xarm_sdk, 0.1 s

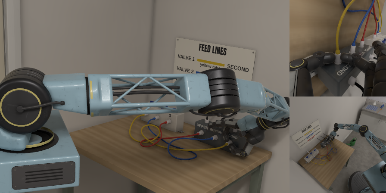R 863 308 42, -35 63 -69, -28 63 72, 10, tips 0 -17 157, 30 95 177, 0 16 160, -30 99 175. Base. Camera 12 -928 629, 35 90 -27, 94 -34 6
arm.set_servo_cartesian([862.7, 307.6, 42.5, 133.7, -2.7, -153.4])
arm.set_gripper_position(55)
arm.move_thumb(0.0, -17.5, 156.5)
arm.move_index(30.3, 94.6, 176.6)
arm.move_middle(0.0, 15.6, 160.4)
arm.move_ring(-30.3, 98.6, 175.4)
base.move(0.0, 0.0, 0.0)

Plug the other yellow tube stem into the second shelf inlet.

arm.set_servo_cartesian([862.9, 307.9, 41.2, 133.7, -3.0, -153.7])
arm.move_thumb(0.0, -18.4, 156.0)
arm.move_index(30.3, 94.6, 176.7)
arm.move_middle(0.0, 15.2, 159.2)
arm.move_ring(-30.3, 97.2, 175.2)
